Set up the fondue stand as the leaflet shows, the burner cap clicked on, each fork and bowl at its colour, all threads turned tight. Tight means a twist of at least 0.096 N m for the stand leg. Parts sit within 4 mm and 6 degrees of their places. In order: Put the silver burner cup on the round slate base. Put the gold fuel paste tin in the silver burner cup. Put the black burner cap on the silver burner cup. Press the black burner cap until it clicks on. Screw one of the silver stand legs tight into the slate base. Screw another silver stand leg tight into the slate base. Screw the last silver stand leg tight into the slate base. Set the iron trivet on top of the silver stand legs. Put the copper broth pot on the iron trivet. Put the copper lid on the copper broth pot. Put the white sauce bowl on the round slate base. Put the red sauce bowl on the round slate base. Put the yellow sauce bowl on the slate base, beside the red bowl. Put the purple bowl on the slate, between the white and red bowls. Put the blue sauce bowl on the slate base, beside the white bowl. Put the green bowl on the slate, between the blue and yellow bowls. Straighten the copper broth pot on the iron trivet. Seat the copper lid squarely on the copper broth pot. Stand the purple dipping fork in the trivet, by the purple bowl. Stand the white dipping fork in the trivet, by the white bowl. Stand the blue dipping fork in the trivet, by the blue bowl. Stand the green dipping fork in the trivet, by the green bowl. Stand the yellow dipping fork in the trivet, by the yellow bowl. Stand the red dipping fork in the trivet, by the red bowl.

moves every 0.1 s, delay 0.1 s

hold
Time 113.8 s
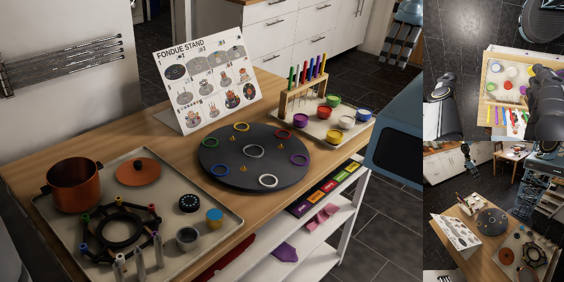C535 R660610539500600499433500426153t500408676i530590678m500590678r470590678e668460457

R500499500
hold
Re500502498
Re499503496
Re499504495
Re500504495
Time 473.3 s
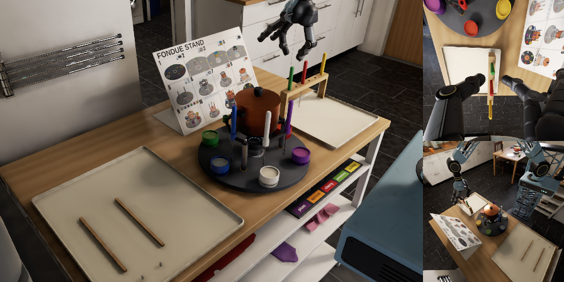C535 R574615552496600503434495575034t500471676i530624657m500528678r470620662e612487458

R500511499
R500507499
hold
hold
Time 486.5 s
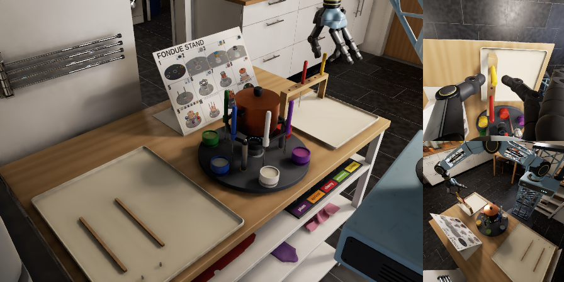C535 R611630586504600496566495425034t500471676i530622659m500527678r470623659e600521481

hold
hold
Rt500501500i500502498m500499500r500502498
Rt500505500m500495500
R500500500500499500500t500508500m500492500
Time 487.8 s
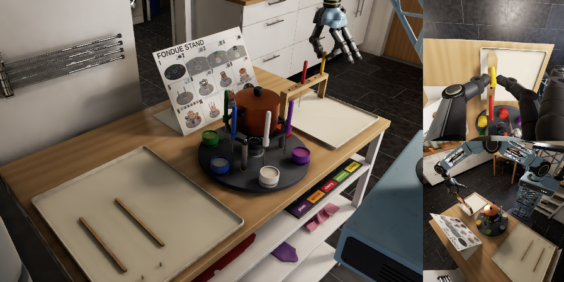C535 R612627586504600496566495425008t500483675i530619662m500514677r470622659e600519480

R500454499t500524488i500492506m500464479r500492506
R501447499t500523489i500492506m500465480r500492506
R499448499t500522490i500494504m500466482r500492506
R492457496500498500500t500521490i500495503m500467482r500492505
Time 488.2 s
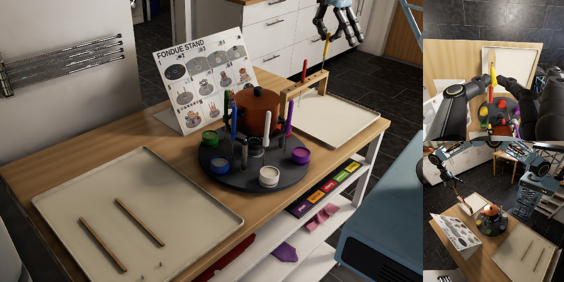C535 R611606585504600496566495425007t500484675i530611668m500514677r470612667e600511476

R482467492500494500500t500520491i500496503m500468483r500492505
R466477485499490500500i500494503
R452483480499487500500i500495503m500469484r500493504e483477481
R445486475500484500500t500519491i500498501
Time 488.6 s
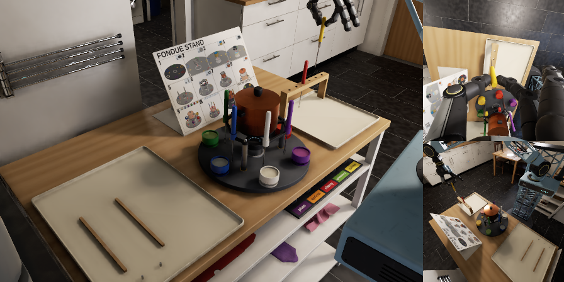C535 R598594580504600497576495435007t500484675i530604672m500514677r470604672e594502469

R445488472500483500500i500496502
R446491469500483500500r500497501
R447493467499483500500
R450494463499483500500i500497501r500498501
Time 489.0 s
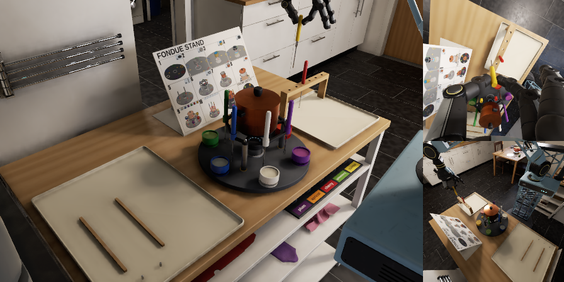C535 R574590567505600498590495457007t500484675i530601674m500514677r470598675e585490458

R452495460500483500500i500497501r500496501
R455496456500483500500e491476471
R458497453499483500500i500496502m500470484r500497501
R462498451499483500500
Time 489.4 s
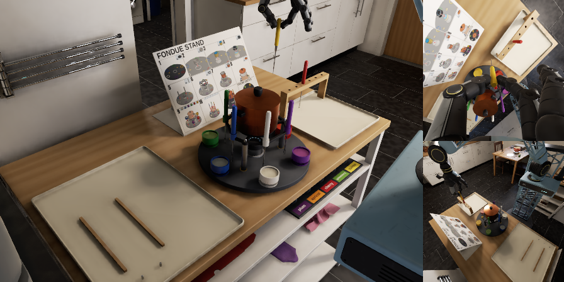C535 R554589548505600500598495482007t500484675i530598675m500514677r470594676e580480445

R465500449499483500500
R466501447499483500500
R469503447499484500500
R475505452499486500500
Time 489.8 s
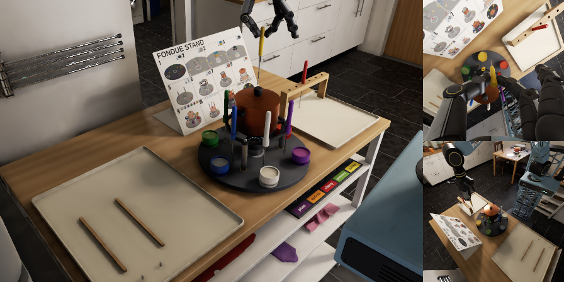C535 R539590525506600501600494507007t500484675i530595677m500514677r470595676e578470430

R480508461500488500500e502489483
R488511477500493500500
R495514491499497501500
R499512498
